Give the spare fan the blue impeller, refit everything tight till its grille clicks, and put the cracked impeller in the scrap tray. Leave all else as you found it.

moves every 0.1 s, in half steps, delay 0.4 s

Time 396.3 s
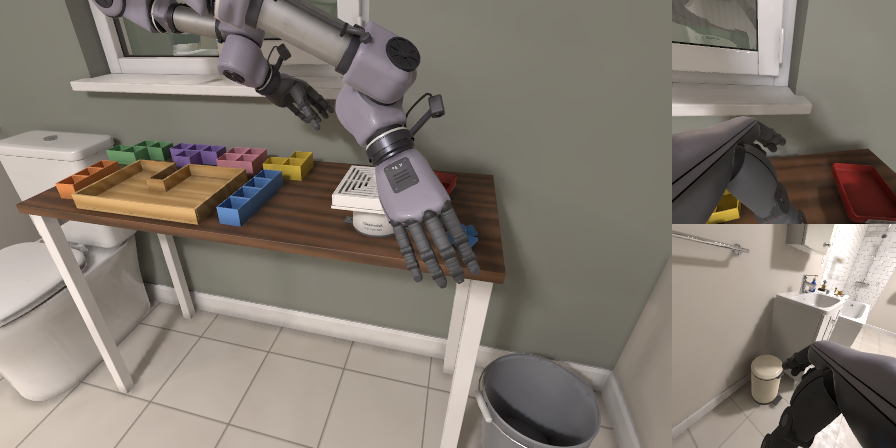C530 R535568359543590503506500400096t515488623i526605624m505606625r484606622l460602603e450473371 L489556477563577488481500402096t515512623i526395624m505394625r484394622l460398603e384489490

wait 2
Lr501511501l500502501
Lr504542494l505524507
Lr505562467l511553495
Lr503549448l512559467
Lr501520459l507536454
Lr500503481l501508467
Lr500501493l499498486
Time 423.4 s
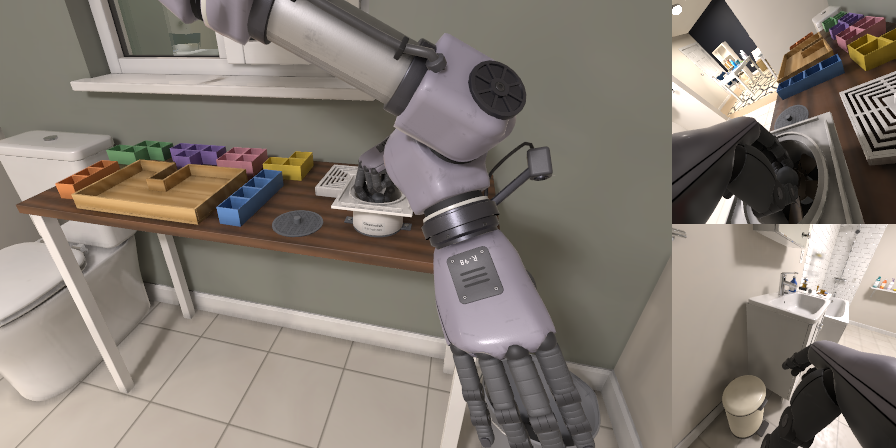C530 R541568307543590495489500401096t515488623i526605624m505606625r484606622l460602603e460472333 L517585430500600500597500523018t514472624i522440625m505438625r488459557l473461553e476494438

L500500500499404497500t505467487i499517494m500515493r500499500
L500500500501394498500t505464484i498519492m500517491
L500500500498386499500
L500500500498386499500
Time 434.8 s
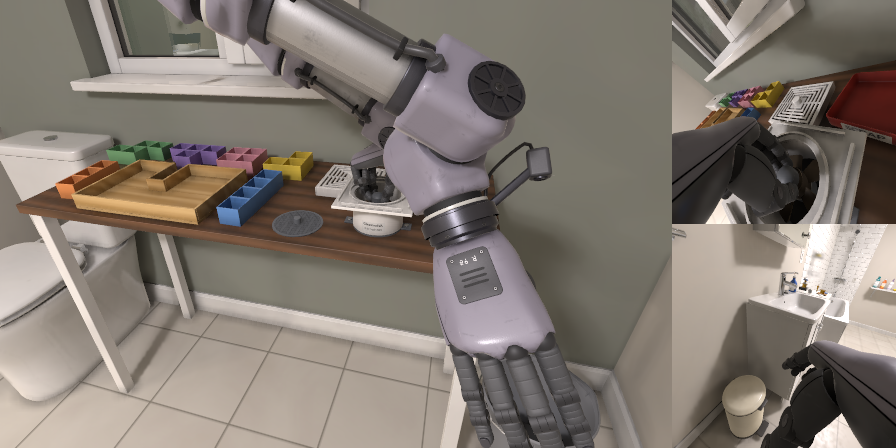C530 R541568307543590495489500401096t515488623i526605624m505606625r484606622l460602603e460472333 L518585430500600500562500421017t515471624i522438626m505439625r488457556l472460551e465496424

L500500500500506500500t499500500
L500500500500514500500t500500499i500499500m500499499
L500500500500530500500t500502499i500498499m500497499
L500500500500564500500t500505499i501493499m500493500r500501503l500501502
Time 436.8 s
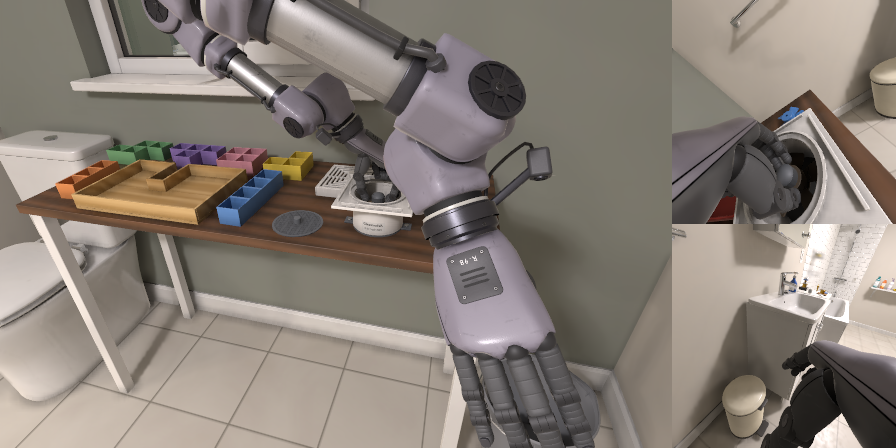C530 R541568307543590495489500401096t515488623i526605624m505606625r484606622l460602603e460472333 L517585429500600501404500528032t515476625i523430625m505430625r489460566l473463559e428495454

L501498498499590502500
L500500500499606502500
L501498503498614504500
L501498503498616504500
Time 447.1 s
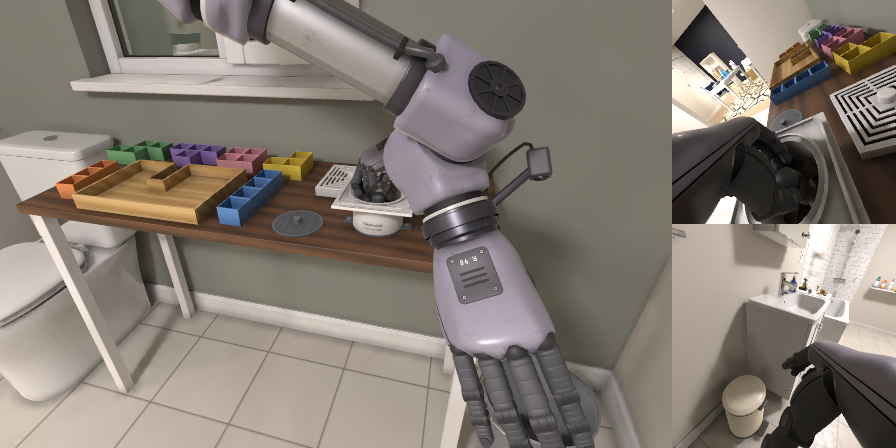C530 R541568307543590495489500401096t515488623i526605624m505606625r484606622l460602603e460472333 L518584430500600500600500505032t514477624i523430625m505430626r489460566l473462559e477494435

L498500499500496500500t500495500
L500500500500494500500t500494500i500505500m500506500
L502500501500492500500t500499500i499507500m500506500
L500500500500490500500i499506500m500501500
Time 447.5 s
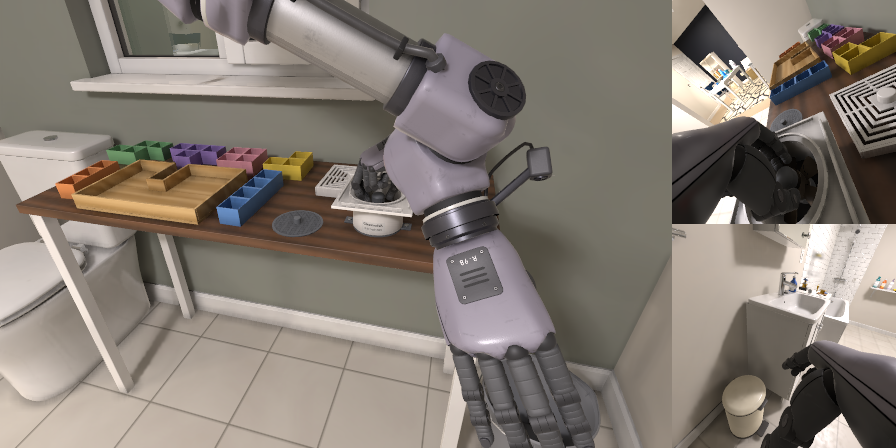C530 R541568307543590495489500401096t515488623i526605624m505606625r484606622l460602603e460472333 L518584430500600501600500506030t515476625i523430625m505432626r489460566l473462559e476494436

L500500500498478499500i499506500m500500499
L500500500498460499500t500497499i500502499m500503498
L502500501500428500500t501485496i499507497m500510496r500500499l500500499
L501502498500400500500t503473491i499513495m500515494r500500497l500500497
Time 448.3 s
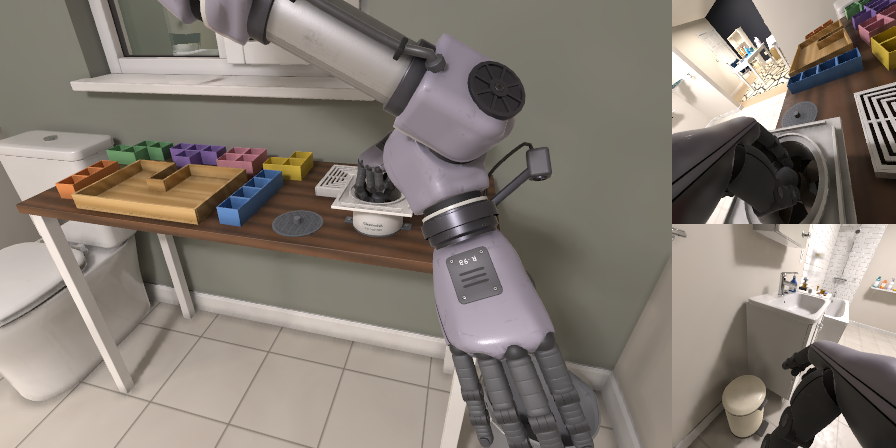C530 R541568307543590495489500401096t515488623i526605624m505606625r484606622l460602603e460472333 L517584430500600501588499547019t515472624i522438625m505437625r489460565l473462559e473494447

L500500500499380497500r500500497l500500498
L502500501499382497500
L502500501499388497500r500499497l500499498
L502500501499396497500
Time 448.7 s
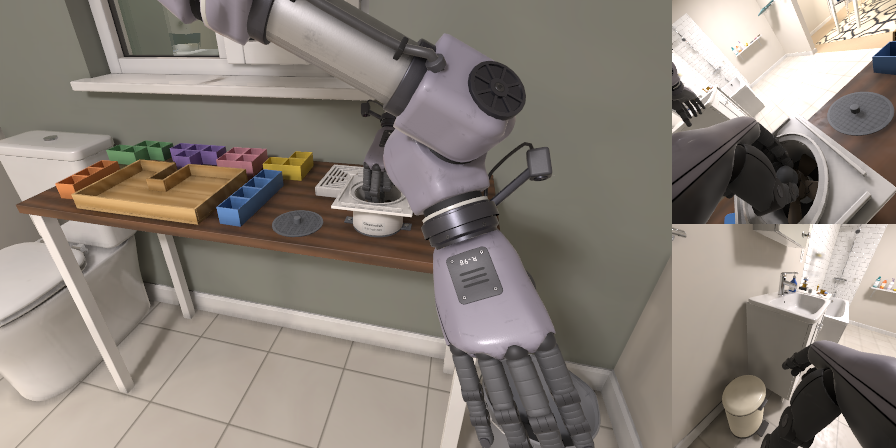C530 R541568307543590495489500401096t515488623i526605624m505606625r484606622l460602603e460472333 L517584429499600501533499594017t515470624i522439625m505438626r489460562l473462556e462494461

L501500503501408498500
L501500503502418496500t504467485r500499499l500499499
L501500503502426496500
L501498503503428499500
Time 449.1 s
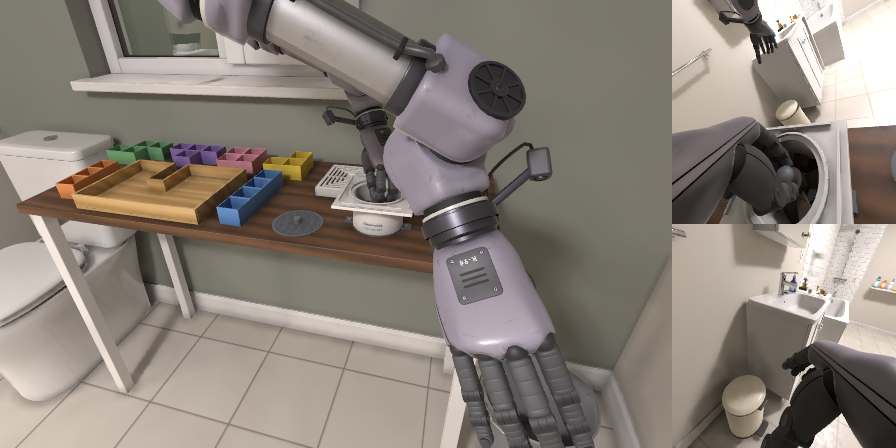C530 R541568307543590495489500401096t515488623i526605624m505606625r484606622l460602603e460472332 L518584429499600500445499583017t515470624i522439625m505438626r488459558l473462553e439493466

L501498503503430499500i498519492r500499499l500499499
L499498502501432498500
L499500502501430498500
L501500503503412499500
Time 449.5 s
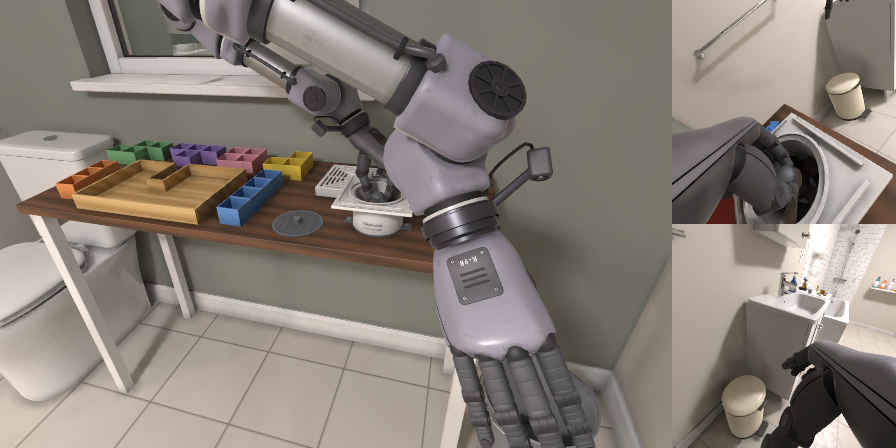C530 R541568306543590495489500401096t515488623i526605624m505606625r484606622l460602603e460472333 L518584429500600499408500539017t515470624i522438625m505438626r488458557l472461552e429494455

L501500503502394501500
L501498503500384500500
L501500503501382498500
L501500503503384499500
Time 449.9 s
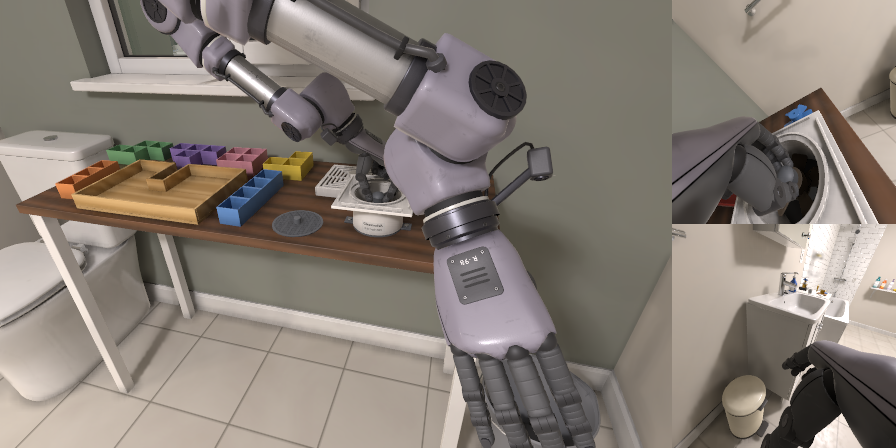C530 R541568307543590495489500401096t515488623i526605624m505606625r484606622l460602603e460472333 L518584429500600499401500489017t515470624i522439625m505438626r488457556l472460551e427496446

L499500502502384501500
L499500502501380503500
L499500502499382502500t502466486i499518493m500518492
L499496502499382502500
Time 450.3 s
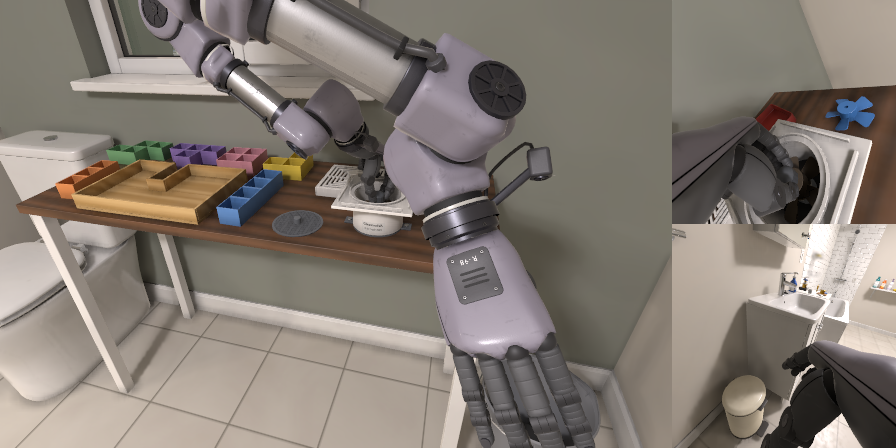C530 R541568307543590495489500401096t515488623i526605624m505606625r484606622l460602603e460472333 L518584429501600499441500419017t516470624i522439625m505438625r488457556l472460551e437498432

L499494502498386504500
L497494501500424504500
hold
L496502498
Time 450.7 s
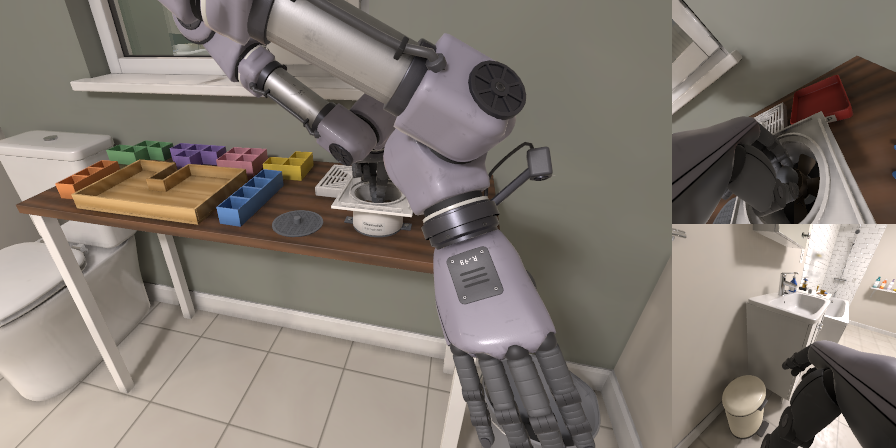C530 R541568307543590495489500401096t515488623i526605624m505606625r484606622l460602603e460472333 L518584430502600500522499402017t515471624i522439625m505438626r488457556l472460551e456498424

Lt506466485m500519490
L503500499t506467486
L501496498
L500488500500504500500t506468487i499516494m500518491
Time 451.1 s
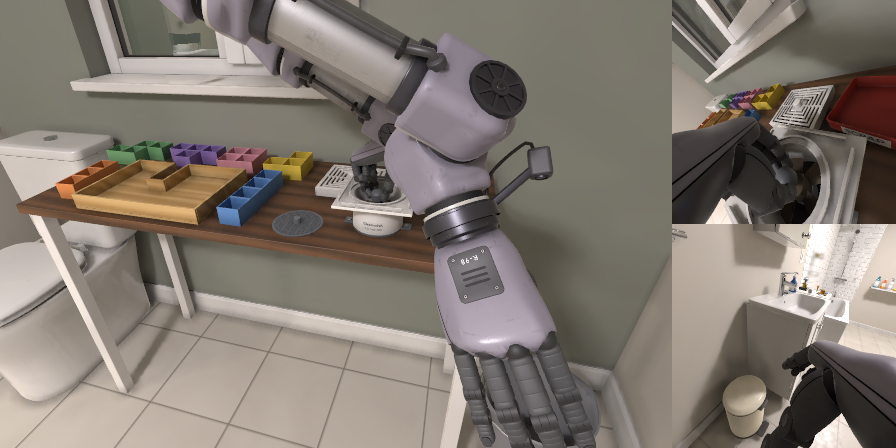C530 R541568307543590495489500401096t515488623i526605624m505606625r484606622l460602603e460472333 L518583430500600501562500421017t513471624i522439625m505437626r488457556l472460551e464497424

L500482500500534500500
L497476501500568500500
L489470504500570500500t505469488m500517492
L480460513500560500500
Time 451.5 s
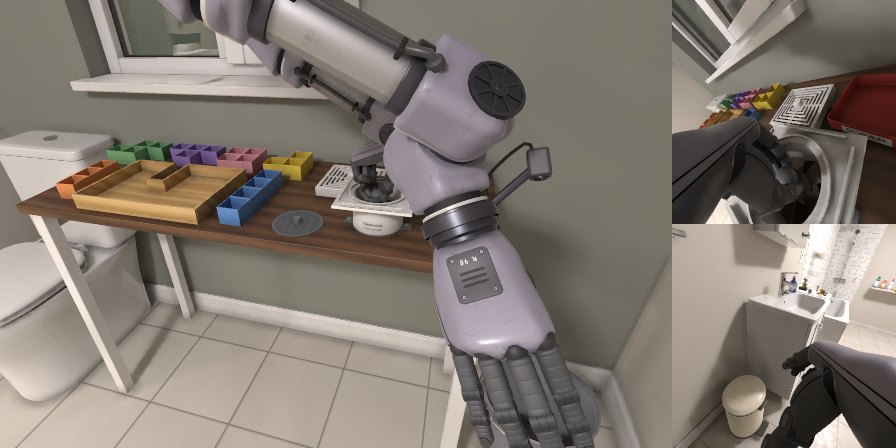C530 R541568307543590495489500401096t515488623i526605624m505606625r484606622l460602603e460472333 L518582430500600500561500421017t513471624i522439625m505438626r488457556l472460551e464497425

L464468525500566500500
L444482537500584500500
L433496541500596500500
L439504539501602498500
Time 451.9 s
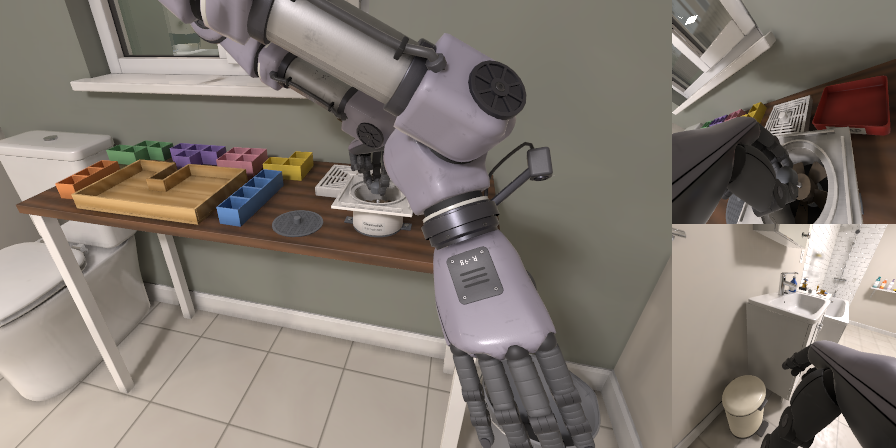C530 R541568307543590495489500401096t515488623i526605624m505606625r484606622l460602603e460472333 L517577430500600500525500403017t515471624i522439625m505438626r488457556l472460551e448499427

L444508537501606498500
L444510537500608500500
L447508537498608499500
L449508533498608499500
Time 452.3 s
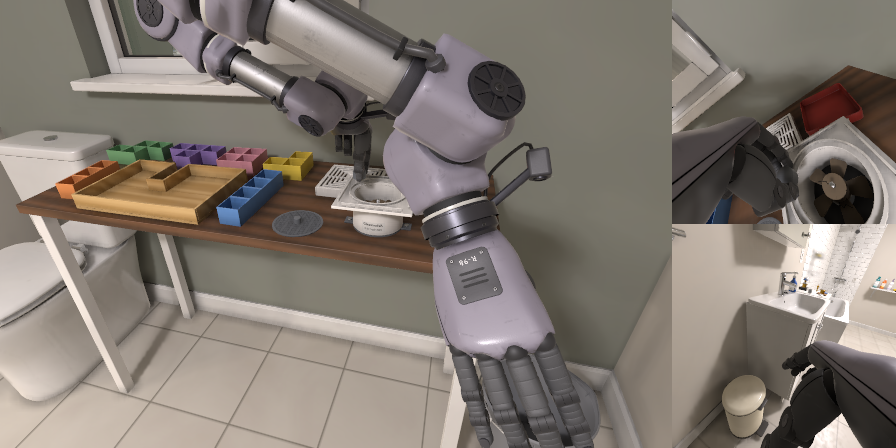C530 R541568307543590495489500401096t515488623i526605624m505606625r484606622l460602603e460472333 L508573437499600500474500404017t515471624i522439625m505438626r488457556l472460551e428497435

L449510533498610499500
L452512530498606499500
L464510525496582500500
L473508518497558501500t503470488
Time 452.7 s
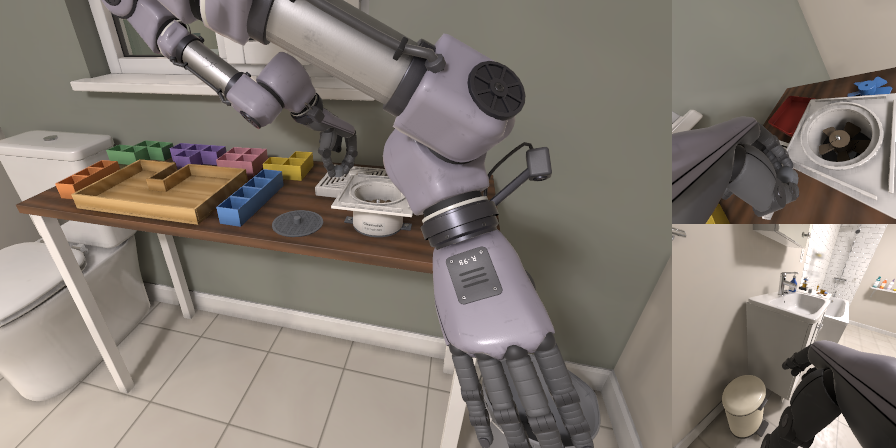C530 R541568307543590495489500401096t515488623i526605624m505606625r484606622l460602603e460472333 L495575445500600501410500456017t515471624i522439625m505438626r488457556l472460551e406484459

L482506514497542501500
L482506514499540502500
L480508513500542500500
L479510512500544500500
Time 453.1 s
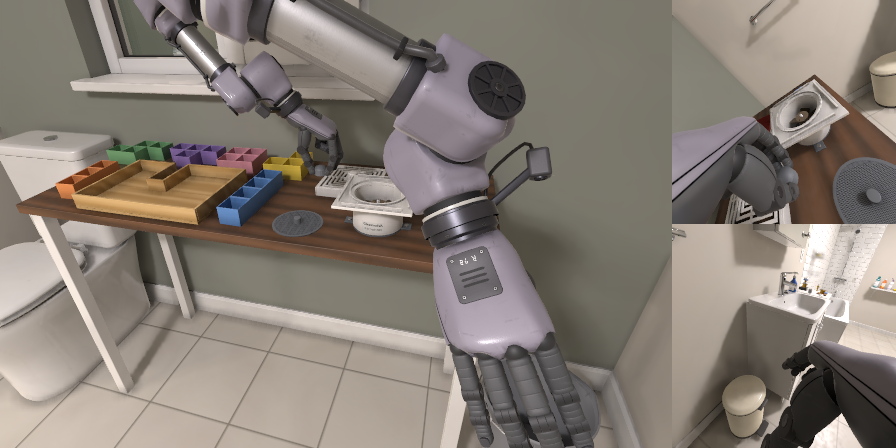C530 R541568307543590495489500401096t515488623i526605624m505606625r484606622l460602603e460472333 L487577450500600501402500521017t515471624i522439625m505438626r488457556l472460551e405477475

L478512514502550501500
L476512517501554503500
L471518519499562502500
L471522519499566502500
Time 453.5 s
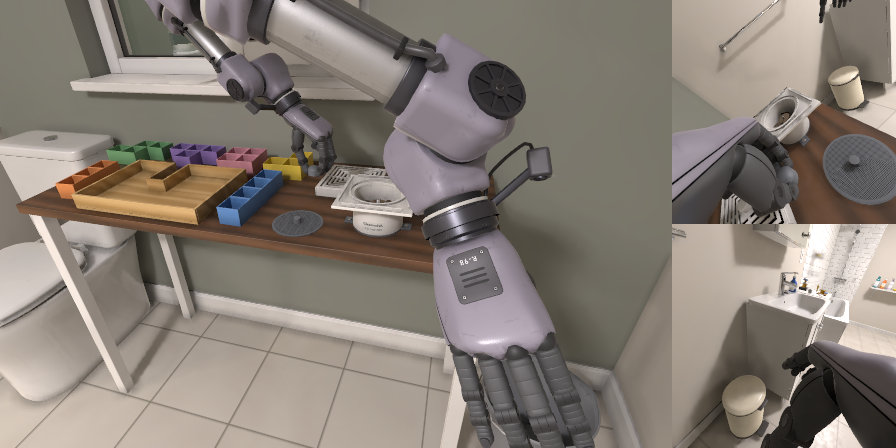C530 R541568307543590495489500401096t515488623i526605624m505606625r484606622l460602603e460472333 L483579453501600500413501549017t515471624i522439625m505438626r488457556l472460551e407474481

L470532521499574502500
L467544522501584503500
L470552521499584502500
L479556516498570504500
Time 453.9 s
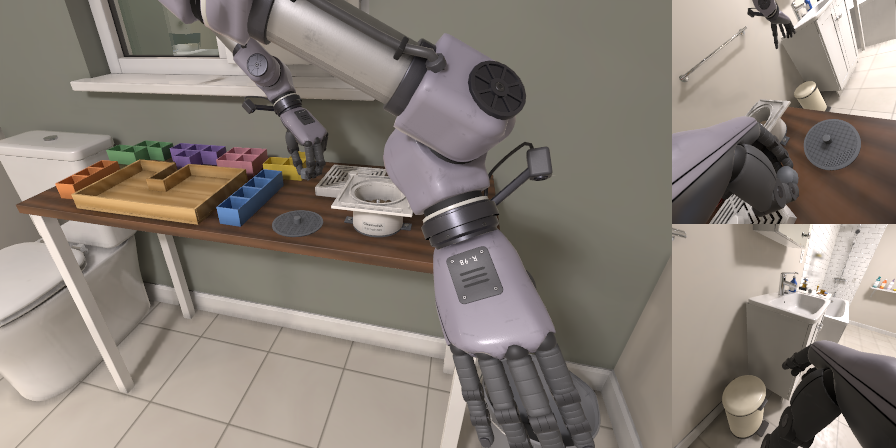C530 R541568307543590495489500401096t515488623i526605624m505606625r484606622l460602603e460472333 L477582457501600501439500579017t515471624i522439625m505438626r488457556l472460551e417470492

L489548510500550504500
L494536504501530503500
L496520503501516503500
L497508501
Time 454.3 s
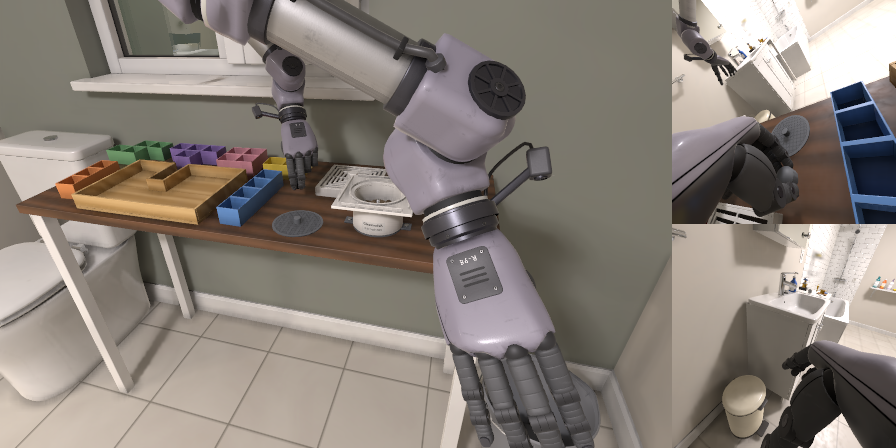C530 R541568307543590495489500401096t515488623i526605624m505606625r484606622l460602603e460472333 L471592461502600500491500600017t515471624i522439625m505438626r488457556l472460551e429476490

hold
hold
hold
hold
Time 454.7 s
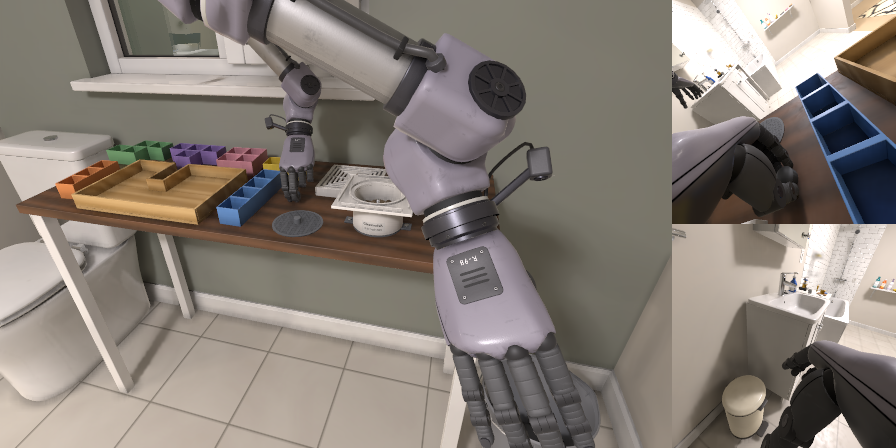C530 R541568307543590495489500401096t515488623i526605624m505606625r484606622l460602603e460472333 L470598462501600500511500599017t515471624i522439625m505438626r488457556l472460551e433481486

hold
L498502499t502470488
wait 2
Lt502475491i499513495m500513494
L500500500t501490497i500505498m500505498
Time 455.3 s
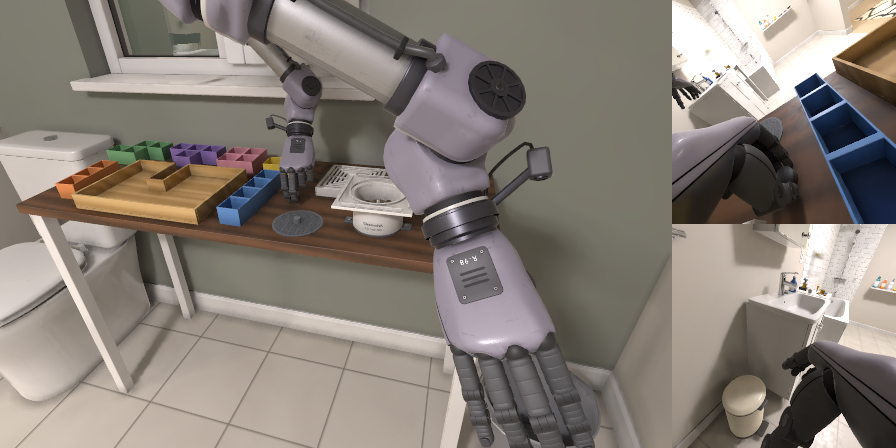C530 R541568307543590495489500401096t515488623i526605624m505606625r484606622l460602603e460472333 L470598461500600500511500599017t515471624i522439625m505438626r488457556l472460551e433481486

Lt501500500i500499500m500500501
Lt501500500m500499500
L500500500t500500499i500499500
Lt499500500i500499500m500499500
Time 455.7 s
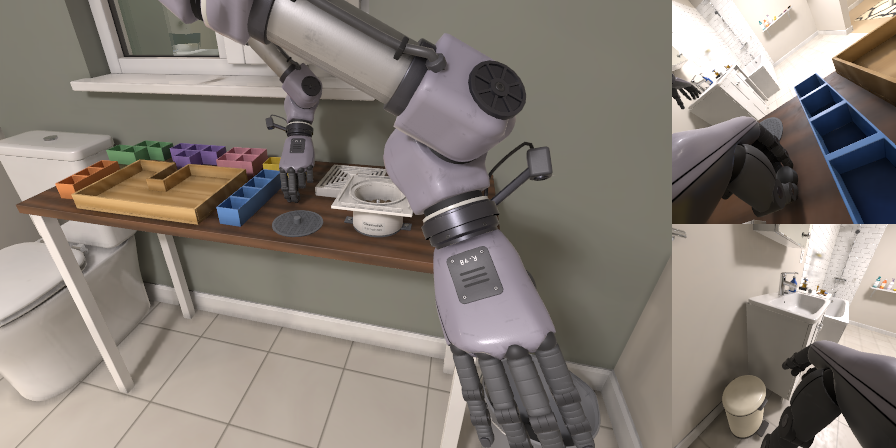C530 R541568307543590495489500401096t515488623i526605624m505606625r484606622l460602603e460472333 L470598461500600500511500599018t514472624i522439625m505438626r488457556l472460551e433481486

L500498500t499501500i500498500m500497500
L500496500t500504500i501493500m500492500r500501502l500501502
L500484500t500506500i501491500m500491499r500501505l501502505
L500470500t501504500i501494500m500494499r500501505l501502506
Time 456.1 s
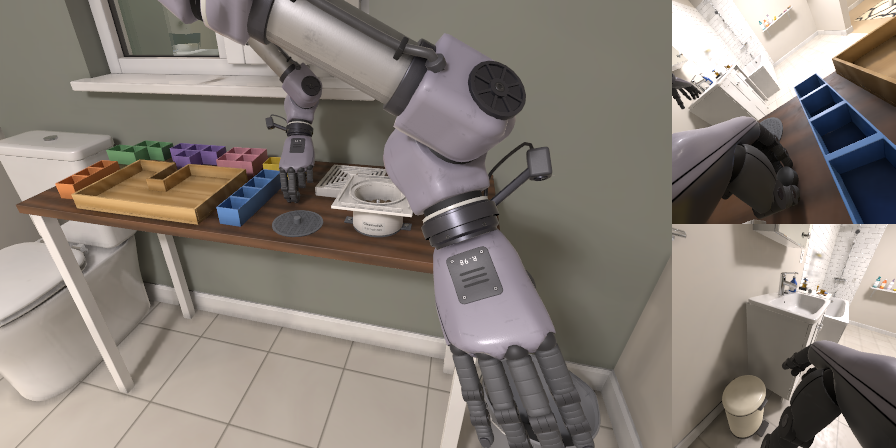C530 R541568307543590495489500401096t515488623i526605624m505606625r484606622l460602603e460472333 L470598461500600500511500599022t515474624i522437625m505437626r488457556l472460551e433481486

L497464501t500501500m500498500r500501506l500501505
L500468500r500501505l500500503
L501480498t500499500r500501504l500500502
hold
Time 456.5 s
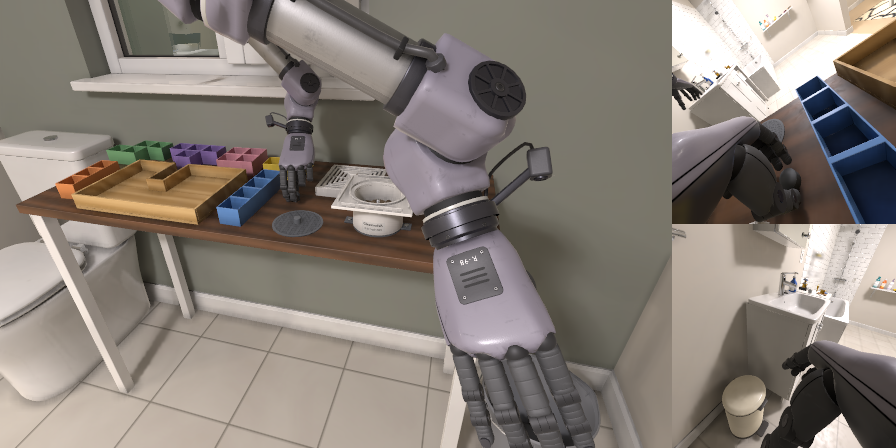C530 R541568307543590495489500401096t515488623i526605624m505606625r484606622l460602603e460472333 L470594461500600500511500599036t515479624i523429625m505428625r488459560l473462556e431479488

hold
hold
Li500499500
Lt500503501i500495501m500505498
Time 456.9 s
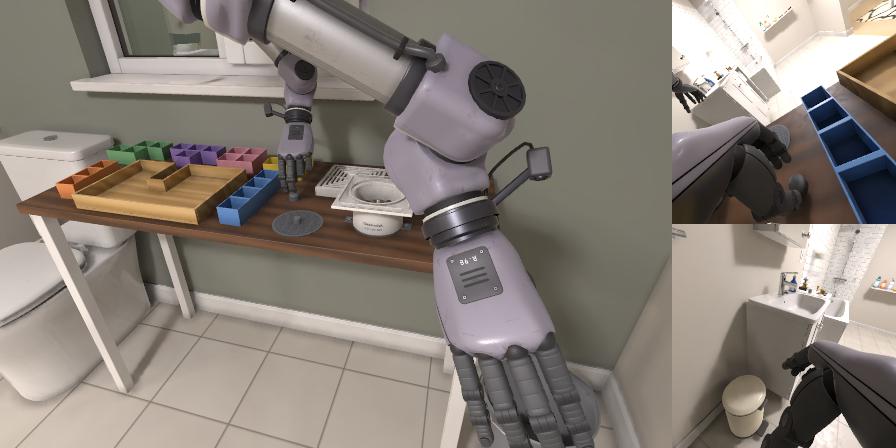C530 R541568307543590495489500401096t515488623i526605624m505606625r484606622l460602603e460472333 L470590461500600500511500599035t515478624i523428625m505428625r489460565l473462559e430475492

Lt500514502i501484502m500517487
Lt500525501i502475501m500524470
Lt500528498i502474498m500522457
Lt501519497m500511469
hold
Lt500504499m500501494
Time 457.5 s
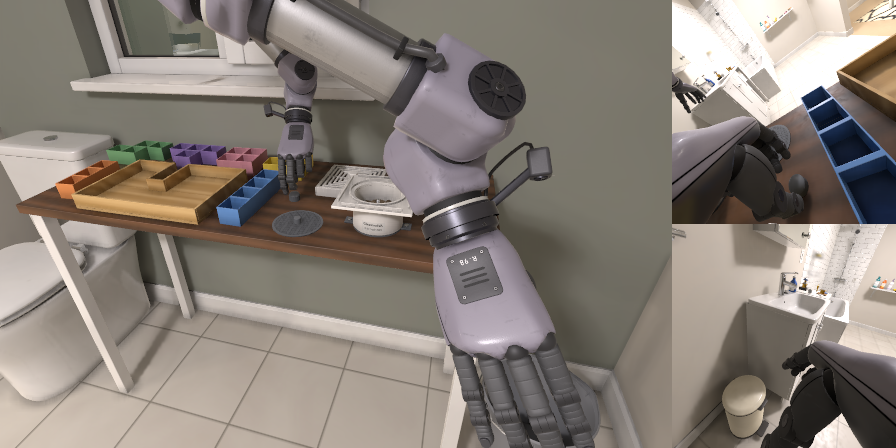C530 R541568307543590495489500401096t515488623i526605624m505606625r484606622l460602603e460472333 L470590461500600500511500599049t515493626i524411628m505446609r489460566l473462559e430475492

Lm500499495
L500498500t500494501i500502500
L503490499t500490501i500505501
L506480496500498500500t500489501i499507501
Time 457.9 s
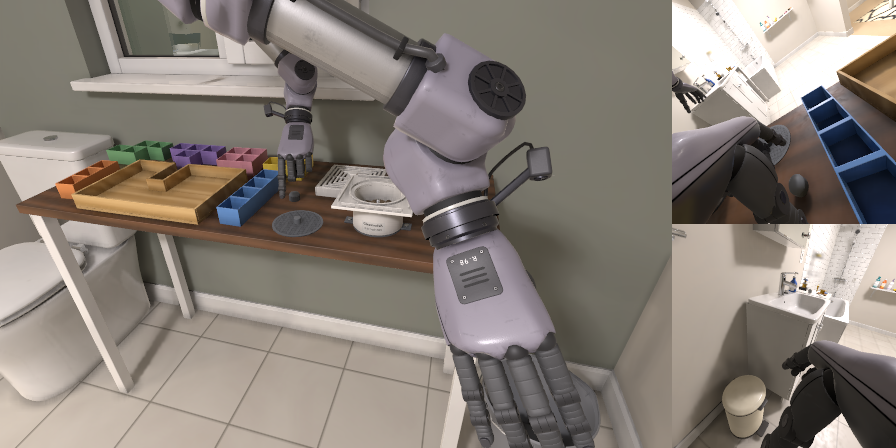C530 R541568307543590495489500401096t515488623i526605624m505606625r484606622l460602603e460472333 L470590461500600500511500599070t515512623i526396625m505457578r489460566l473462559e430475492

L516472490500494500500t500490500i499509500
L527466482500490500500t500490500i499510500
L543466472500488500500t500489500i499510500
L551470467500484500500t500489500i499510500
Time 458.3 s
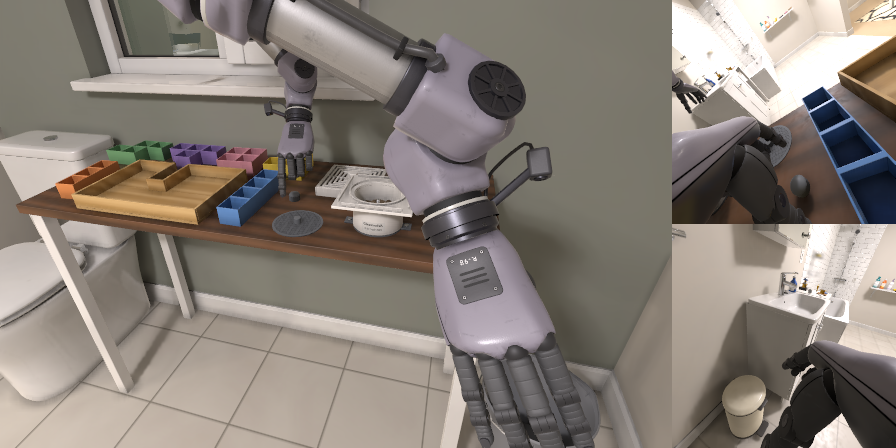C530 R541568307543590495489500401096t515488623i526605624m505606625r484606622l460602603e460472333 L470588461500600500511500599059t515502624i525401626m505456574r489460566l473462559e430474493

L561474461498480499500t500489500i499510500
L564474460498476499500t500496500i499510500
L565474458501474498500t500499500i500505500
L563476457501474498500t500499500i500505500
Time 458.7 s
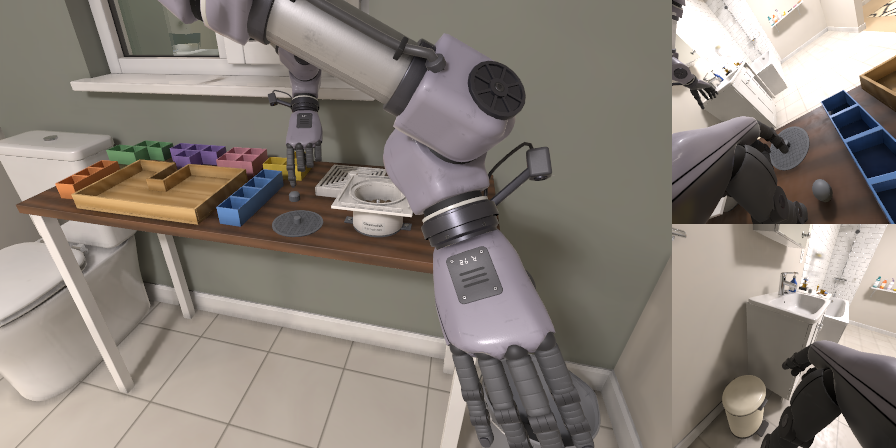C530 R541568307543590495489500401096t515488623i526605624m505606625r484606622l460602603e460472333 L477582457500600501504499600042t515491624i524413626m505456574r489460566l473462559e430472495

L564476455500474500500i500504500
L565476458500474500500t500497500
L566476456498474499500t500496499i500505499
L565480458499474497500t500489498i499511497m500500498r500500498l500500498
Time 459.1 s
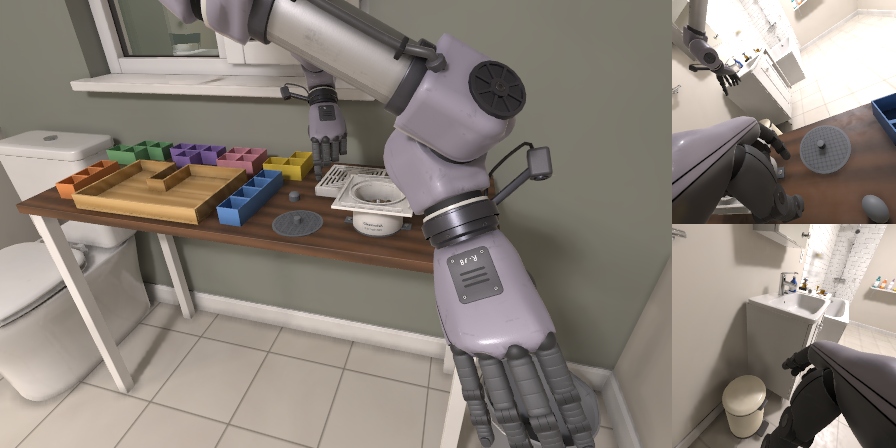C530 R541568307543590495489500401096t515488623i526605624m505606625r484606622l460602603e460472333 L492576447500600500484500599030t515484624i523423626m505456574r489460566l473462559e432475493

L565488458501478498500t499499500i500499500m500501500r500500501l500500501
L562498459500480500500r500500501l500500501
L552510465500484500500m500500501
L542522473501488498500
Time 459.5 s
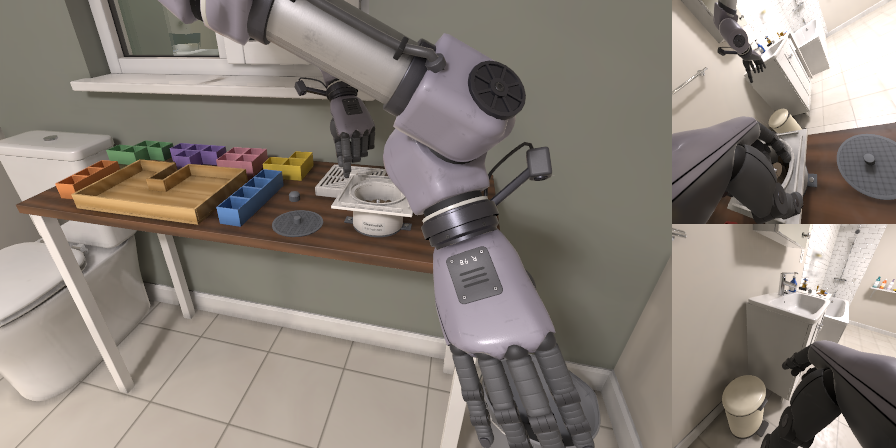C530 R541568307543590495489500401096t515488623i526605624m505606625r484606622l460602603e460472333 L505571438500600500466500594020t515479624i522432624m505456573r489460565l473462559e435481487

L526536484501490498500t500501500
L517546488500492500500
L506542496500496500500
L503534499501498498500
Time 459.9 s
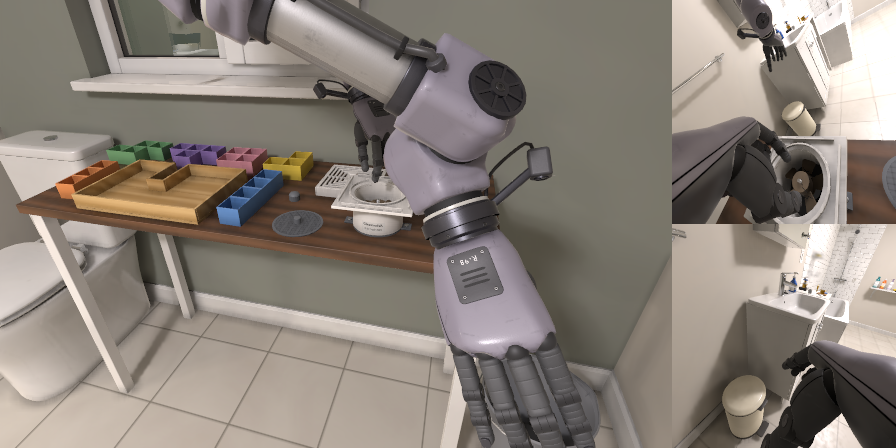C530 R541568307543590495489500401096t515488623i526605624m505606625r484606622l460602603e460472333 L516573431500600500455500589024t515480624i523427625m505457574r489460566l473462559e439488476

L500532500
L498530499
L499530502
L500526500
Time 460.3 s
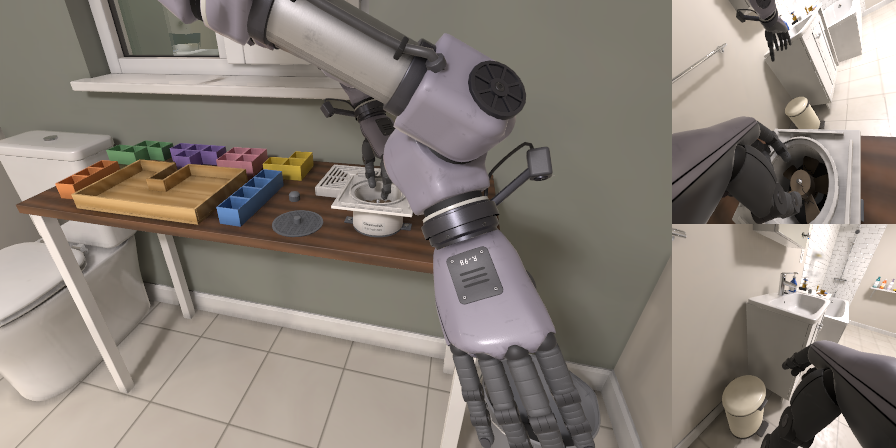C530 R541568307543590495489500401096t515488623i526605624m505606625r484606622l460602603e460472333 L519581430500600500451500587024t515481624i523427625m505456574r489460566l473462559e442492470

L500516500
hold
hold
hold
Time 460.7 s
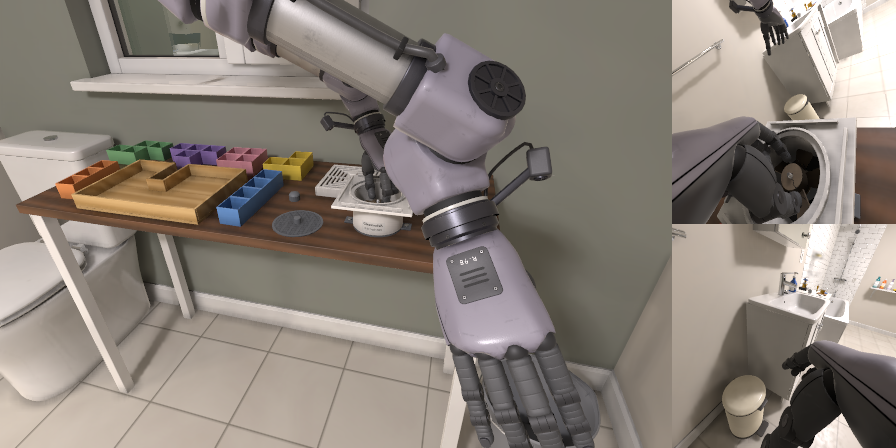C530 R541568307543590495489500401096t515488623i526605624m505606625r484606622l460602603e460472333 L519588430500600500451500587024t515481624i523427625m505456574r489460566l473462559e444493466

hold
hold
hold
L502500501
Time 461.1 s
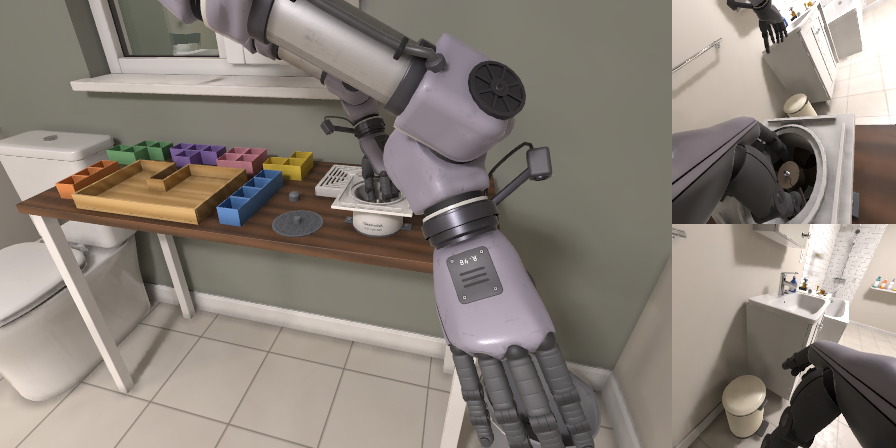C530 R541568307543590495489500401096t515488623i526605624m505606625r484606622l460602603e460472333 L519588430500600500451500587024t515481624i523427625m505456574r489460566l473462559e444493466

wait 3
Lt501498500i500501500
Lt500495500i499505500
hold
Lt500496500i500505500
Lt500501500i500501500
Lt501493499i499508498m500500499r500500499l500500499
Lt502484496i499515495m500500497r500500497l500500497
Lt502478494i498520493
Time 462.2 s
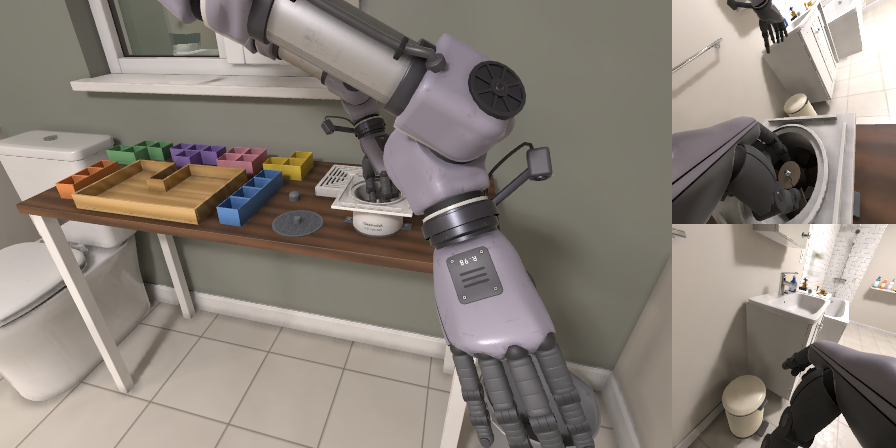C530 R541568307543590495489500401096t515488623i526605624m505606625r484606622l460602603e460472333 L519588430500600500451500587018t515477624i522431626m505456574r489460566l473462559e445493466

L500498500m500500497r500500497l500500498
L500490500m500500497r500500497l500500498
L500480500t505480495i498519494m500500497l500500498
L500466500m500500497r500500497l500500498
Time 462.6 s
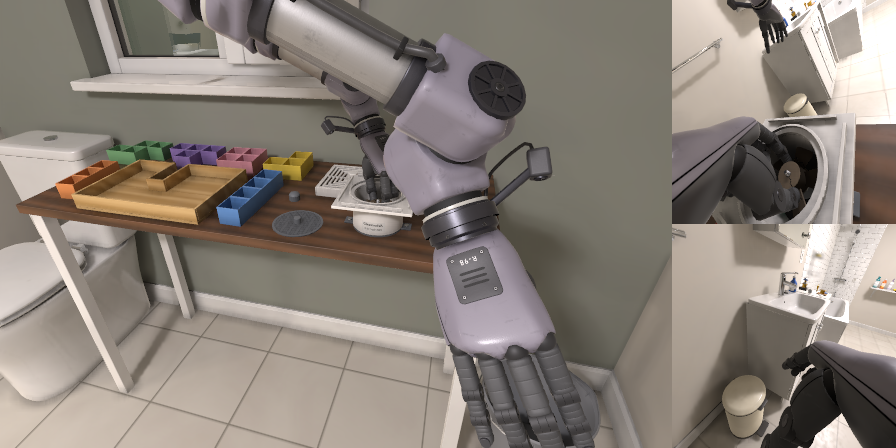C530 R541568307543590495489500401096t515488623i526605624m505606625r484606622l460602603e460472333 L519588430500600500451500587016t514475624i522433625m505456572r489460564l473462557e445493466

L500452500m500500497l500499498
L500436500m500500497r500499497l500499498
L501428503500498500500
L511430514499492502500i498520493m500500497r500499498l500499498
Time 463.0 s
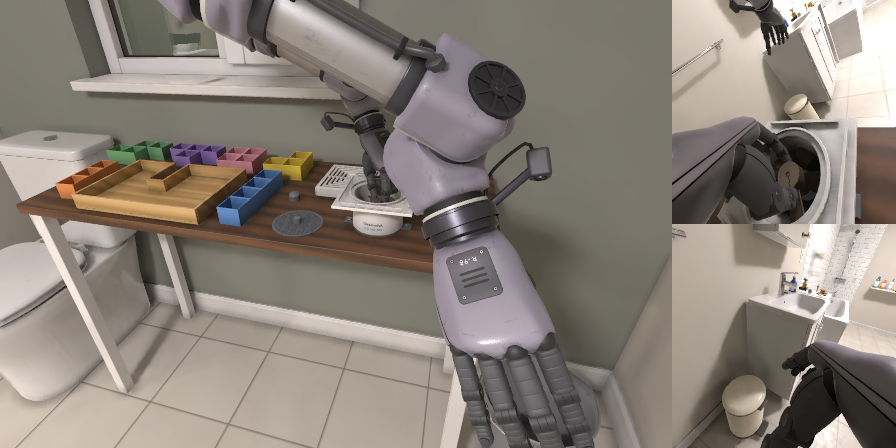C530 R541568307543590495489500401096t515488623i526605624m505606625r484606622l460602603e460472333 L519584430500600500451500587015t513474624i522433625m505456568r489460560l473462555e443492468

L524444529499486502500
L544468552500476500500
L558494573500468500500t506480494m500499499r500499499l500499499
L568514584500458500500
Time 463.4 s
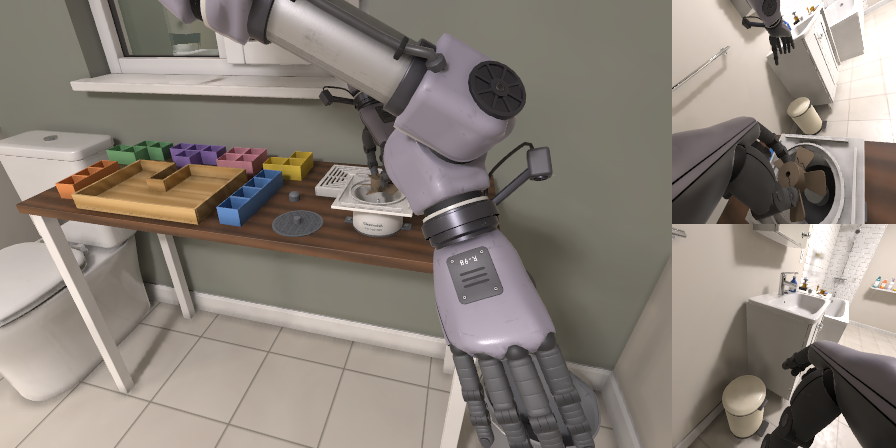C530 R541568307543590495489500401096t515488623i526605624m505606625r484606622l460602603e460472333 L519570431500600500449500586015t513474624i522433625m505456564r488459557l473461552e439488476

L573526588500452500500
L571534588501452498500
L571538588501452498500
L564546580501460498500
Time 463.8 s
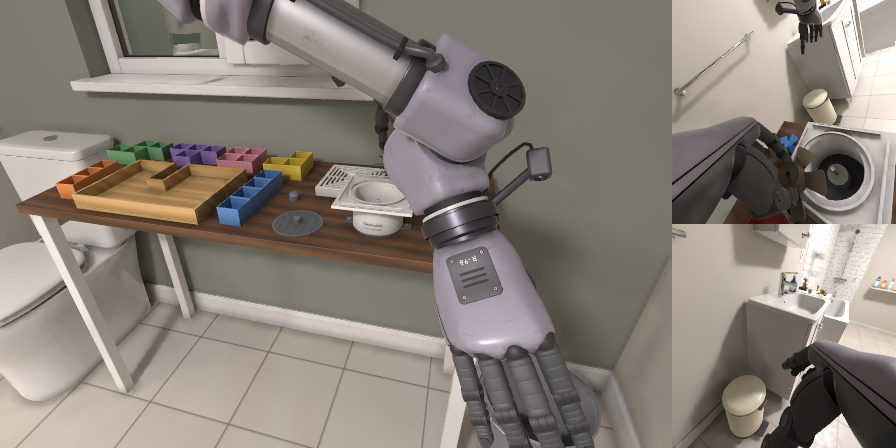C530 R541568307543590495489500401096t515488623i526605624m505606625r484606622l460602603e460472333 L531567444499600500431500573015t514474624i522433625m505455562r488458556l472460551e446484484

L553554565501468498500
L532552540503478499500
L515544519503486499500
L505528504
